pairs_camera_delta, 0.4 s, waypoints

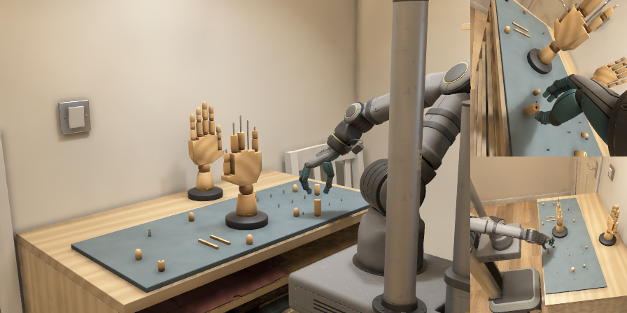R 216 87 1416, 3 98 22, -99 0 16, 30, tips 13 19 104, 20 61 105, 5 61 105. Base. Camera 474, -3 -98 -21

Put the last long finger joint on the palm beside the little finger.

position x=+1 y=+18 z=+3 grip=-1 thumb thumb_x=+0 thumb_y=+2 thumb_z=+0 index index_x=+0 index_y=-2 index_z=+0 middle middle_x=+0 middle_y=-2 middle_z=+0 | base forward=+0 left=+0 turn_left=+0.0
